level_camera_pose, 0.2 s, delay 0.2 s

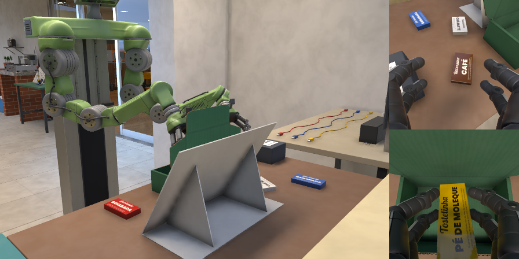R -8 348 1127, 47 79 -40, -66 0 -75, 38, tips 18 -27 146, 18 27 146, -18 29 147, -18 -29 147. L 179 357 1407, 23 57 -79, -96 0 -28, 84, tips 18 50 147, 18 -50 147, -18 -50 147, -18 50 147. Base. Camera 484, 0 23 97, 100 1 0
R498587532547579460434500425038t500500500i500500500m500500500r500500500 L545589602523557421404500472084t500500500i500500500m500500500r500500500 B500500500

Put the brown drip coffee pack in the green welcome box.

R498587532547579460434500424038t500499500i500501500m500462484r500538484 L542597587513557419401500484084
